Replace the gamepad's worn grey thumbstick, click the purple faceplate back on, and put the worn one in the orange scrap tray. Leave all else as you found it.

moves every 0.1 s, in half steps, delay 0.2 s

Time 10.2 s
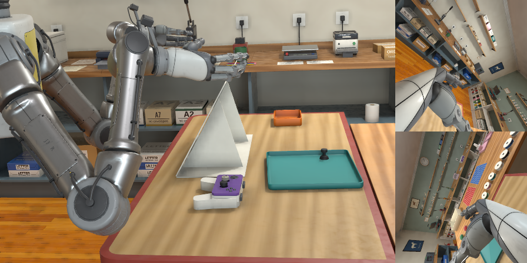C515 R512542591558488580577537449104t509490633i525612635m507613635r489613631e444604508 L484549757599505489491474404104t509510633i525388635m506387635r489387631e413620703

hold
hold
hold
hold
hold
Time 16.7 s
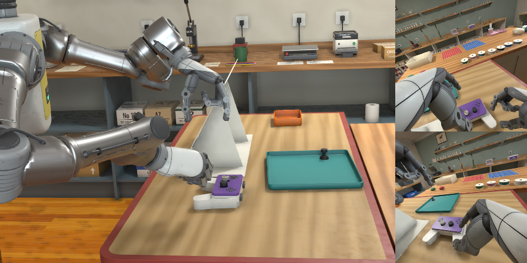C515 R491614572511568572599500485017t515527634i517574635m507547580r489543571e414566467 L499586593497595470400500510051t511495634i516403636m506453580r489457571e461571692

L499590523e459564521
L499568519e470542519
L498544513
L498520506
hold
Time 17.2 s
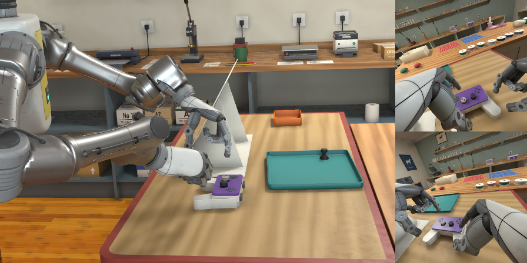C515 R491614572511568572599500485017t515527634i517574635m507547580r489543571e413566467 L499609597496595469401500511051t511495634i516403636m506453580r489457571e452587697

R497498501
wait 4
L498498503
R495496504
L498498503
hold
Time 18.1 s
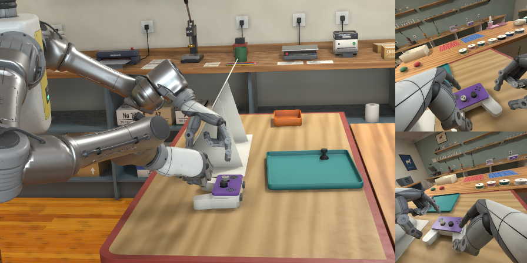C515 R491614572511568572599500485017t515527634i517574635m507547580r489543571e413566467 L499610598497595469401500511051t511495634i516403636m506453580r489457571e450589698

hold
R497516515 L513514495503498499500
R494534530 L529532486506498499500
R494542534500498500500 L542546478508500498500
R494540530 L545548477508500498500
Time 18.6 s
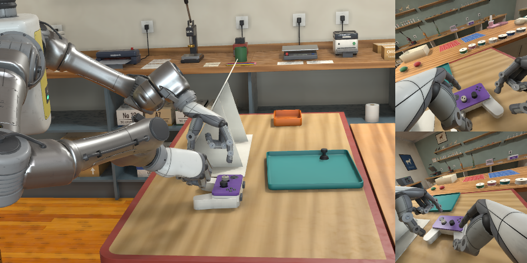C515 R490616574511568572599500485017t515527634i517574635m507547580r489543571e413568468 L501612597497595470401500510051t511495634i516403636m506453580r489457571e450589697

R494536520 L532542481506498499500
R495530511 L519532486504498498500
R495522504 L507526493
R496516502 L500522493e498504492
R497514501 L498514496
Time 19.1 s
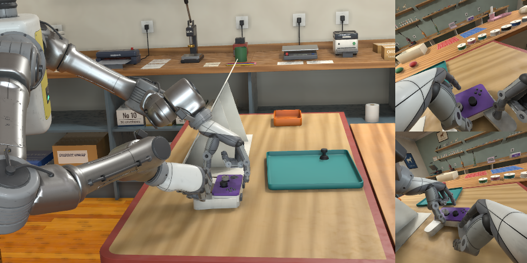C515 R489626579510568572599501486017t515527634i517574635m507547580r489543571e413581473 L510623592497597476400499510051t511495634i516403636m506453580r489457571e452590689

R497518501
R497518501 L499500502
Ri498502500
Ri497502501
Ri497503501
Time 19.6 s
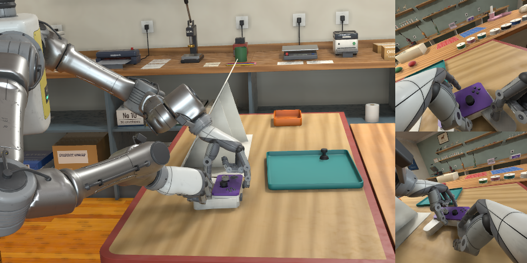C515 R490627579512568573599498486016t515527634i519573635m507547580r489543571e412583473 L510626591498597476400500509051t511495634i516403636m506453580r489457571e452590688

hold
Ri496504501
hold
Ri495504501
Ri495505501
Ri495505501
Ri495505501
L500500500
Ri495506501
hold
Ri494507500
hold
Lt501497500i500503500
Ri495507501 Lt501496500i500505500
Lt501495500
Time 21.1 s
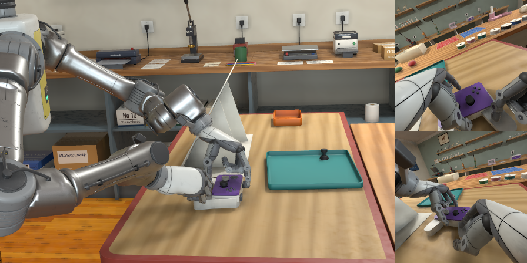C515 R490627579512567573599498486017t515527634i516573635m507547580r489543571e412583473 L510626591498597476400500509051t511495634i516403636m506453580r489457571e452590687

Lt501495500i500505500
Ri495508501 Lt501496500i500505500
Lt501496500i500505500
Lt500500501i500501500
Lt500492500i500509500m500500499r500500499
Lt501482498i501517498m500500496r500500497
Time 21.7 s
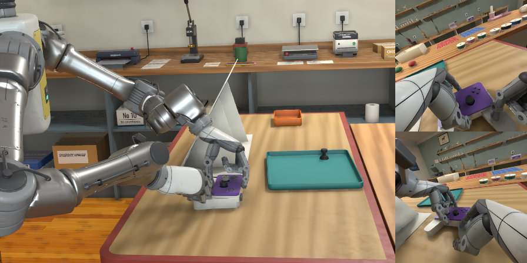C515 R490626579512567573599498486017t515527634i516573635m507547580r489543571e412583473 L510626591498597476400500509042t512490634i516410636m506453580r489457571e452590687

Ri495509501 Lt501476497i502523497
Lt501477497m501500497r500500497
Lt501476496i502523496m501500497r500500497
Ri495509502 L499496502t501476496m500500497r500500497
L499492502t501476497m500500497r500500497
L502486501t501477497m500500497r500499497
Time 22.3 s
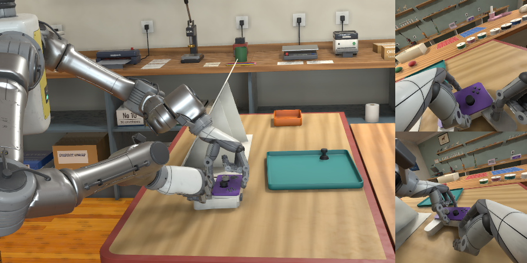C515 R490626579512567573599498486017t515527634i516573635m507547580r489543571e412583473 L510626591498597476400500509039t512488634i517412635m507453575r489457566e452590687

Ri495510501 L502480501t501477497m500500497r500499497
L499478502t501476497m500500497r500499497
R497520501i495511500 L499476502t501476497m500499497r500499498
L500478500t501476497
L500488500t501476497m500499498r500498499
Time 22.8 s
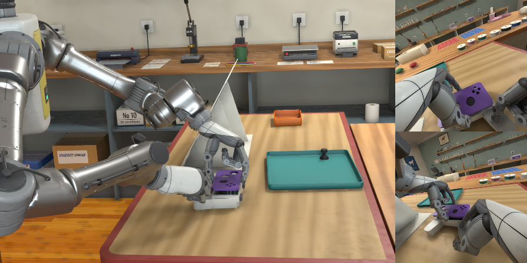C515 R489626579512567573599498486017t515527634i516573636m507547580r489543571e412583473 L510622591498597476400500509039t512488634i517412635m507453570r489455562e452589688

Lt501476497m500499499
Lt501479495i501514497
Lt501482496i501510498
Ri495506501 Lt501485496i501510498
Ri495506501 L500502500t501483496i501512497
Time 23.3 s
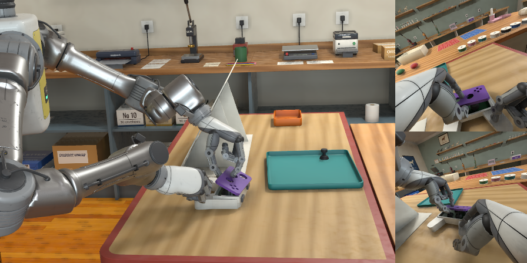C515 R489626579512567573599497486019t515527634i516577636m507547580r489543571e412583473 L510620591498597476400500509010t516469632i518435632m507451567r489453560e453588688

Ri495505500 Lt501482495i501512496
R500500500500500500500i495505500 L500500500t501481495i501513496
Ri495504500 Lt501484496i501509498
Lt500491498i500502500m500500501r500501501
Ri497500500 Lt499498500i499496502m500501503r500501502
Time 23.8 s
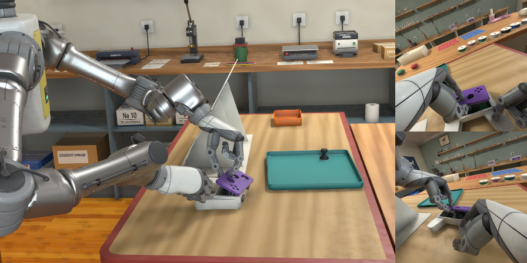C515 R490626579513567573599496486020t515527634i515579636m507547580r489543571e411583473 L511619592498597476400501510003t516465633i518440632m507451567r489453560e453588688

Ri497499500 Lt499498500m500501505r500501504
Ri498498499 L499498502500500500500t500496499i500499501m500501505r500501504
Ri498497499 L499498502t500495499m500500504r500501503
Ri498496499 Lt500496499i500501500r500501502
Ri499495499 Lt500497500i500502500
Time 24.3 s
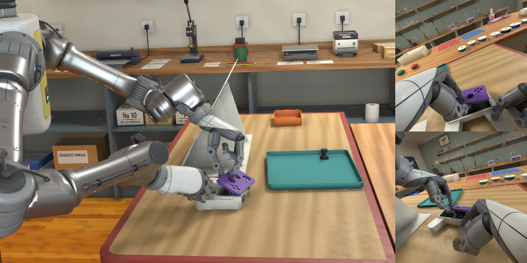C515 R490626579513567573599497486020t515527634i515579636m507547580r489543571e411583473 L511619591498597476400501510002t516464633i518438634m507453573r489455565e454587688

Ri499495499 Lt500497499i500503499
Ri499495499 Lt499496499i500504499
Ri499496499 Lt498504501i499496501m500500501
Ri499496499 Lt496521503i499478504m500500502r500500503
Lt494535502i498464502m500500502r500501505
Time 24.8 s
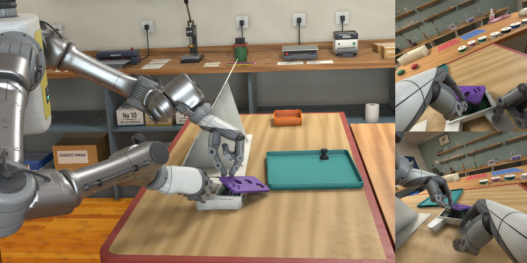C515 R490626579512567573599497486018t515527634i515575635m507547580r489543571e411583473 L511619591498597476400500510000t517459632i518441633m507453574r489456566e454587688

Ri499497500 Lt495531500i499469500m499500502
Lt497518499m499500504
hold
hold
Ri499499500
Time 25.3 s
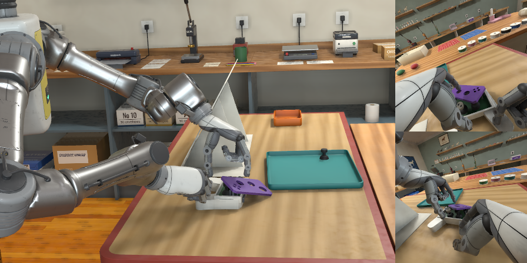C515 R490626579512567573599497486017t515527634i516573635m507547580r489543571e411583473 L511619591498597476400500510052t511496634i516402635m506453579r489457571e453587688

L500500500
L504500498
L505498496
L507496497
Ri499500500 L504496498
hold
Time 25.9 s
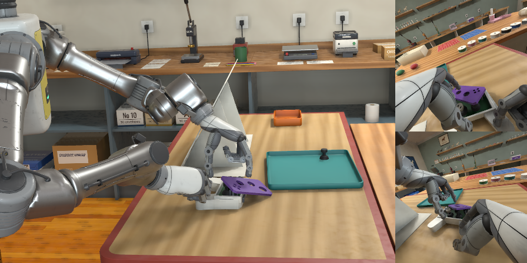C515 R490626579512567573599497486017t515527634i516573636m507547580r489543571e411583473 L512619591498597476400500510054t511497634i516402635m506453580r489457571e454587687

Ri500500499
hold
Ri500501500
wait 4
L496498502
hold
hold
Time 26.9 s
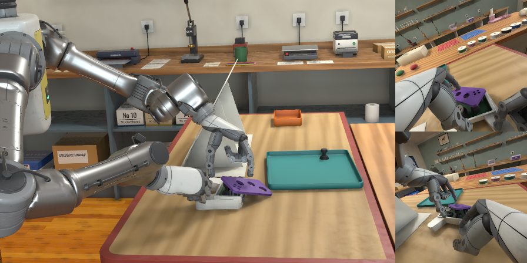C515 R490626579512567573599497486017t515527634i516573635m507547580r489543571e411583473 L512619590498597476400500510054t511497634i516402635m506453580r489457571e454587686

Ri499502500
Ri499502501
R499494502t499497500i499506501 L491490503t500498500i500503500
R500480500t499494500i500510501 L474472507t501494500i500507500
R504468498t498491500i500512500 L459460511498496499500t501491500i500510500
R502462497t498490500i500510499 L454466515494486498500t501490500i500511500
R502460497t498489500i500508499 L454478517488478499500t501489500i500510500
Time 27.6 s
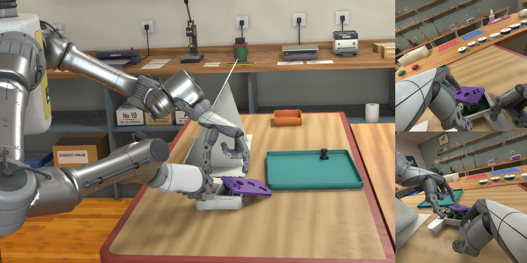C515 R490624579512567573599498486025t514523634i516581636m507547580r489543571e412582473 L509615591498597476400501509047t511493634i516407635m506453580r489457571e454587688

R505462496t498489500i500508500 L459486518484470499500t501490500i500510500
R509464497t498490500i500508500 L461492519484466499500t501492500i500510500e473538501
R513470499499502502500 L461496519484466499500t501493500i500505500e472538498
R518474502497508505500 L461496519483466496500t500497500e468542498
R521480505493516514500 L459496521482468495500t500498499i501507499e462548499
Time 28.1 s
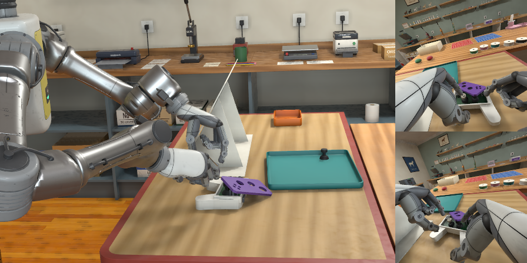C515 R492615577512568573599498486049t511506634i516596635m507547580r489543571e415575471 L499611595507593465401502486024t514478634i516423635m506453580r489457571e449594690

R524486507489522519500 L457498521477472494500t500501500i500501500e456548504
R528492509487526523500 L455500523472476491500t500498500i499501500e448550516
R532496510487528523500 L456500526470480487500t500495499i500504499
R534496511485528522500 L456502526470480487500t500500501i499500500
R534498511484528523500 L458502522472482488500t500499500i500499500
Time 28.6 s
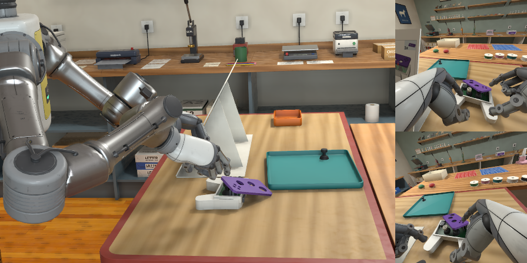C515 R499612578513574565594511468051t511504634i516597635m507547580r489543571e426578475 L489610600523583450408502461020t514475634i516425635m506453580r489457571e438606692

R534500511486528524500 L463502519475484490500t500494499i501506499m500500499r500500499
R537500510486528524500 L474502514481488492500t500499500i500499500m500500501r500500501
R537500510484526523500 L486500507t500497500i500502500m501500500r500499500
R537500510484526523500 Lt499502501i499497501m500500501r500500501
R538500511486528524500e578486560
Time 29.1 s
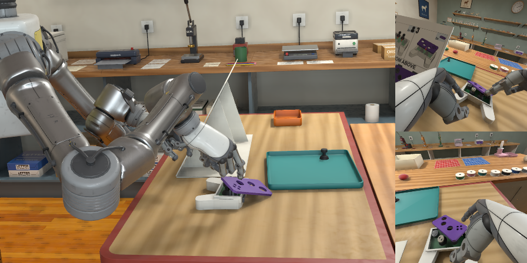C515 R509612580512584553579524444051t511504634i516597635m507547580r489543571e447584488 L482610604538569438414500448015t515471634i517428635m506453580r489457571e422618696

R535500512487528523500e577470557
R534500511485528522500e572464551 Lt500501500
R531502511485528522500e566464552
R527504511486526524500e559464552
R521510512489522519500e547470544
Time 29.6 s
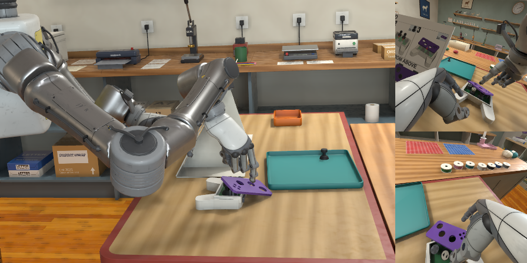C515 R518613582505591541557531424051t511504634i516597635m507547580r489543571e466580503 L482610605538569438415500448017t515472634i516426636m507453580r489457572e421618696

R515522513492514512500e532478531
R508532513e518484517
R498536513e510488507 L496498499498500499500
R494536513e508490506
R493528510e505494503
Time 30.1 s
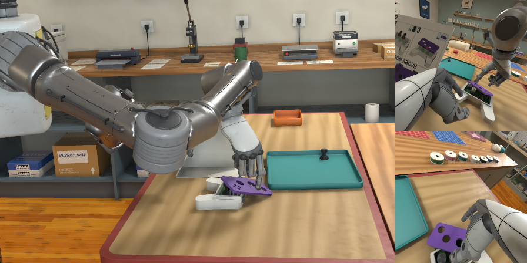C515 R523619585498594534542531415051t511504634i516597635m507547580r489543571e476573512 L482610605538569438414500448017t515473634i516426636m507453580r489457572e421618696

R496518507e503494502
R494516506e503494502
R494514506e503496502
hold
hold
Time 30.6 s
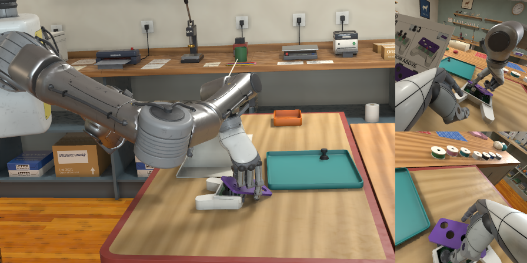C515 R522626586499594534542531415051t511504634i516597635m507547580r489543571e478571513 L481610604538568438415500448017t515473634i516426636m507453580r489457572e421619696

hold
hold
Rt500501499
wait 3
R498498503498500499500t500504500i500497500
R499496504t501507501i500495500
Ri500495500
Ri500495500
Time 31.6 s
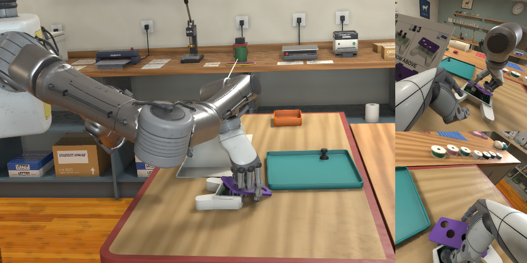C515 R522627587499594534542531415050t511506633i516596635m507547580r489543571e478570513 L481610604538568438415500448017t515473634i516426636m507453580r489457572e421619696

Ri500495500 L499498502
Ri500495500
R497500501498500499500t500503500i500499500
hold
Rt500503500i501495500m500500499
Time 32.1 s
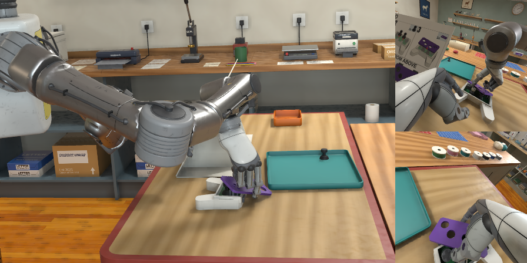C515 R522627587499594534542531415044t512508634i516589635m507547580r489543571e478570513 L481610604538568437415500448017t515473634i516426636m507453580r489457572e421619696

Rt500511500i501487499m500500497r500500498
Rt501519499i502480498m500500496r500500497
Rt501521498i502481497r500500497
Rt501523498i501481497m500500497r500500497
Rt501523498i501481497m500500497r500500497
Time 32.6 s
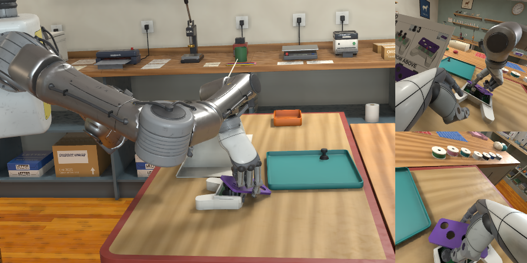C515 R522627587499594533543531415042t512508634i517585635m507547577r489543569e478570513 L481610604538568438415500448017t515473634i516426636m507453580r489457572e421619696

R500496500t501522498m500500497r500500497
R499490497t501521498m500500497r500501497
R499484497t501522498m500500497r500501497
R499480497t501522498m500500497r500501497
R501474496t501522498m500500497
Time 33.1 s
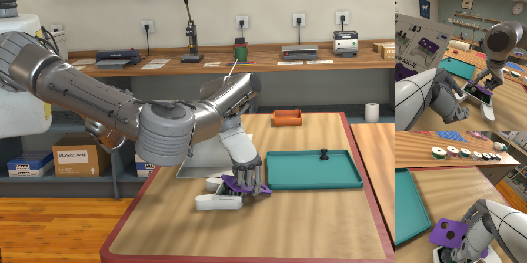C515 R522626587499594533543530415041t512509634i516585635m507547572r489544564e478570513 L482610604538568438415500448017t515473634i516426636m507453580r489457572e421619696

R503466492t501522498m500501497r500501498e507470493
R504464491t501522498e510458492
R503468492t501522498m500501499r500502499e507464493
R501480496t501522498
Rt501522498
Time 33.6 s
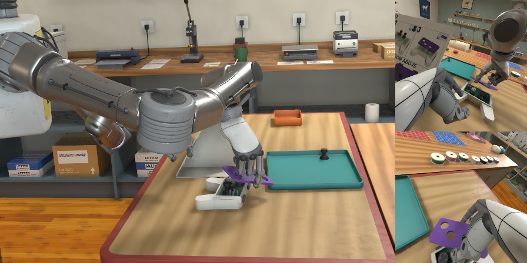C515 R523619585500594533543530415042t512509634i516585635m507548568r489546561e479563511 L481610604538568437414500448017t515473634i516426636m507453580r489457572e421619696

Rt501522498
Rt501522498
Rt501522498
R496496502t501522498
Rt501522498
Rt501522498
R501498503501498498500t501522498
R504498508502488494500t501522498
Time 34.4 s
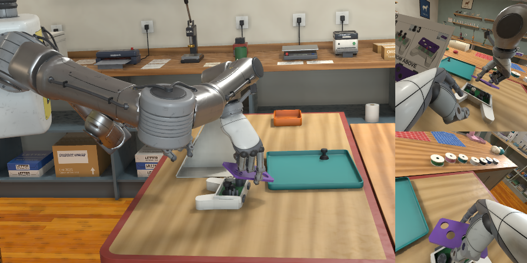C515 R523617584499594533543530415042t512509634i516585635m507549568r489547560e480561510 L481610604538568437415500448017t515473634i516426636m507453580r489457572e421619696

R510498514504478491500t501522498
R515498517505470486500t501522498
R518500520506466485500t501522498
R518500520506466485500t501522498
R517500521506466485500t501522498
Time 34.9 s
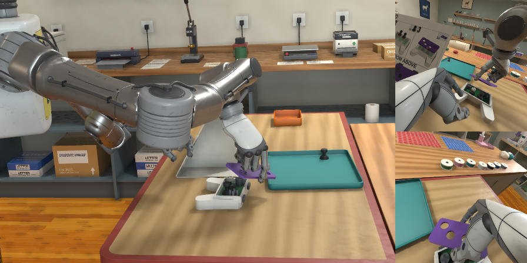C515 R526617587500594535556529422042t512509634i516585635m507549568r489547560e479560509 L481610604538568437415500448017t515473634i516426636m507453580r489457572e421619696

R519498522507466483500t501522498
R520498521508466484500t501522498 L500498500502502501500
R518498520508464484500t501522498 L513498492509508504500e531478497
R518500520507464483500t501522498 L530500481519514508500e556462489
R520500521507466483500t501522498 L542500473527518511500e567454480
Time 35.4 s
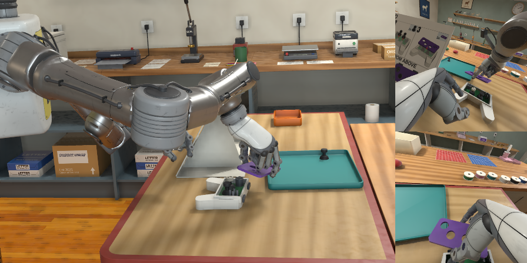C515 R532617592501592540580523445042t512509634i516585635m507549568r489547560e477560506 L482610604537569438414500449017t515473634i516426636m507453580r489457572e421618696

R520500521508466484500t501522498 L546500471528518512500e570448475
R518500520508466484500t501522498 L547500474530520513500
R518500520507466483500t501522498 L549502478528520512500
R517500518507466483500t501522498 L564510483523524508500
R516504516508466484500t501522498 L579518486518526505500
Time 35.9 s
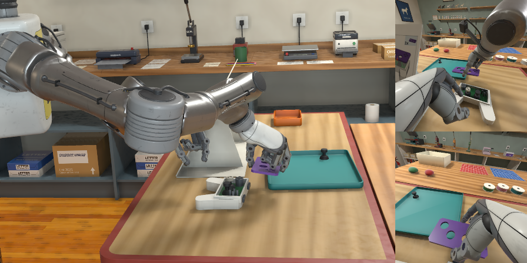C515 R537618598500589546596513475042t512509634i516585635m507549568r489547560e474561503 L492611598521584450407501462017t515473634i516426636m507453580r489457572e437607691

R514516515506474487500t501522498 L577522494515524503500e538452504
R511526512504482491500t501522498 L560522497512520501500
R505534511t501522498 L535524502506512499500
R499536504t501522498 L515526503
R496528502t501522498 L503528502
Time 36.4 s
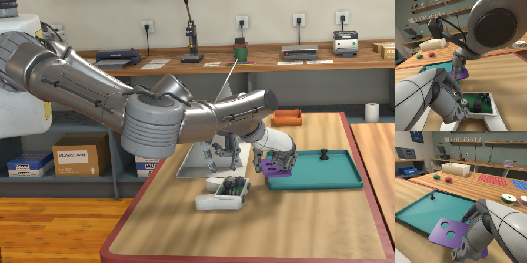C515 R542622602498587549600502501042t512509634i516585635m507549568r489547560e473563502 L509617595507593463402501483017t515473634i516426636m507453580r489457572e449594689

R497518501t501522498 L499526502
R497512501t501522498 L497516501
R497510501t501522498 L497504501
R497506501t501522498
Rt501522498
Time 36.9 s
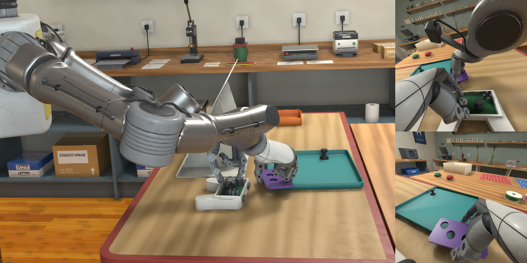C515 R542629602498587550600502501042t512509634i516585635m507549568r489547560e473567504 L512623595507593463401501485017t515473634i516426636m507453580r489457572e447596689

Rt501522498
Rt501522498
Rt501522498
Rt501522498
Rt501522498
Rt501522498
Rt501516499i502485498 Lt501498500i500502500
Rt500506500i500495500 Lt501495500i500505500
Rt500499500i500501500 Lt501495500i500506500
Lt501495500i500506500
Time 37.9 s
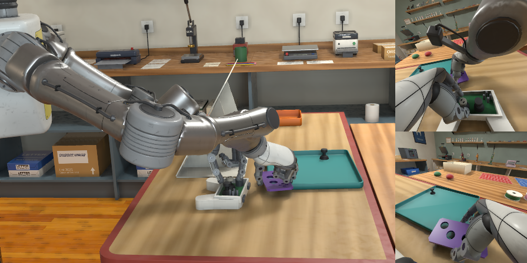C515 R542630602498587550600502501042t512509634i516586635m507549568r489547560e473568504 L512624595507593463401501485016t515472634i516427636m507453580r489457572e447596689

Rt500499500 Lt500496500i500506500
Ri500501500 Lt501496500i501506500
Rt500497500i500503500 Lt500499499i500503499
Rt499495500i500507500m500499504r500499503 Lt500494498i501506498m500500499r500500498
Ri500508500m500499506r500497506 Lt501489497i502510496m500500496r500500497
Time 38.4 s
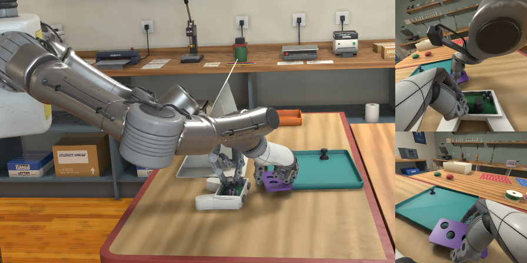C515 R542630602498587550600502501046t511507634i516588635m507549568r489547560e473568504 L512623595507593463401501485007t516466635i517435636m506453580r489457572e447596689

Rt500498500i500505500m500500506r500497507 Lt501486496i502512496r500500497
Rt500501500m500500507r500498507 Lt501487496m500500497r500500497
Rt500502500m500500506 Lt501487496m500500497r500500497
R496496502t500502500m500499504r500500503 L498496503t501487496m500500497r500500497
R496486502t500502500 L498486503t501488497i502512496m500500497r500500497
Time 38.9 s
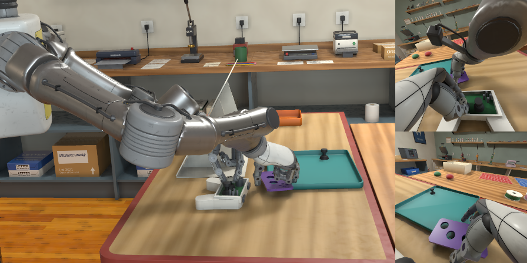C515 R542630602498587550600502501052t511503634i516596636m507548577r489543569e473568504 L512624595507593463401501485005t516465634i517436635m507453576r489457568e447596689

R497474501m500500501 L497474501t501488497m500500497r500499497
R499458502500498500500 L497462501t501488497m500500497r500499497e516480498
R501448506 L494454501t501487496m500500497r500499497e516478501
R518444524507504500500 L472446505497494501500e508488503
R538448547514508497500 L447446510494486498500t501487496m500499497r500499498e496506502
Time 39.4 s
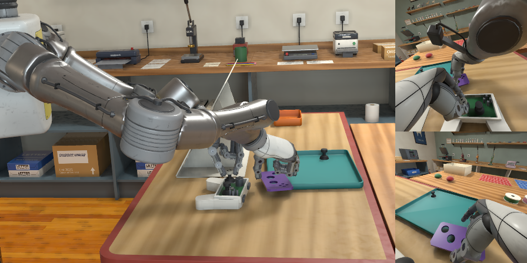C515 R542623602498587550600501502050t511505634i516596636m507547580r489543571e473565503 L512618595507593463401502484005t516465634i518436635m507452571r489456563e448595689

R555470569519510496500 L421462517489478498500e477530502
R563490581524512497500 L406482521485474497500e462548503
R568502585524514497500 L413496526480474494500t501488496r499499500
R571504584525516495500 L430500528477476492500
R570504586525516495500 L441502530472476491500
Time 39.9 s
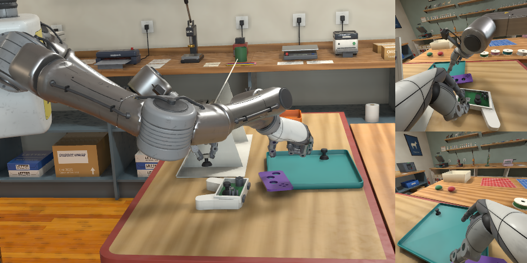C515 R555615618503578562600501494050t511505634i516596636m507547580r489543571e479567513 L495608598516588456405502468005t516465634i518436635m507451568r489455560e445599691

R568508585525516495500 L444502532472478491500
R568510582523514494500 L451502530475482490500e442542526
R565516575521514495500 L463502523481484492500
R551526554512510496500 L477502513489490495500
R534532532
